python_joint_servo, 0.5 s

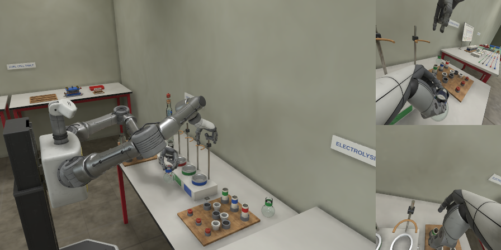R joints 114 70 -93 81 -90 71 -117, 710 -260 333, 7 17 -98, 92 -40 0, 43, tips 12 10 134, 16 91 136, 7 47 79, -11 43 71. L joints 87 45 -84 120 54 -30 102, 545 -141 174, -34 -62 -71, -88 48 0, 28, tips 15 -27 134, 27 -71 136, 7 -71 135, -11 -47 60. Torso joints 482. Base. Camera 13 -1412 924, 43 83 -35, 89 -46 -2
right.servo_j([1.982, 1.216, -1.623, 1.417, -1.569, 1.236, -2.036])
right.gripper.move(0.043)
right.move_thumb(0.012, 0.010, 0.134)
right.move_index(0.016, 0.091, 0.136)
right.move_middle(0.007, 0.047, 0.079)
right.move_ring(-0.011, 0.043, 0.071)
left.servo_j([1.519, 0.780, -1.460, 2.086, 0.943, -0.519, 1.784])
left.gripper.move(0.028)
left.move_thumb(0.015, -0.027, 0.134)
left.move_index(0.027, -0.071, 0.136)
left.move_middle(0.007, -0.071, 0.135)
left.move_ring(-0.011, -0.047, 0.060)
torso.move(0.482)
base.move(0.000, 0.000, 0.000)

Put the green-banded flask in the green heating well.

right.servo_j([1.821, 1.270, -1.639, 1.319, -1.639, 1.040, -1.875])
right.gripper.move(0.044)
right.move_thumb(0.012, 0.009, 0.134)
right.move_index(0.016, 0.092, 0.136)
right.move_middle(0.007, 0.047, 0.080)
right.move_ring(-0.011, 0.043, 0.072)
left.servo_j([1.449, 0.676, -1.339, 2.123, 0.653, -0.950, 2.205])
left.gripper.move(0.013)
left.move_thumb(0.017, -0.047, 0.129)
left.move_index(0.025, -0.061, 0.133)
left.move_middle(0.007, -0.062, 0.132)
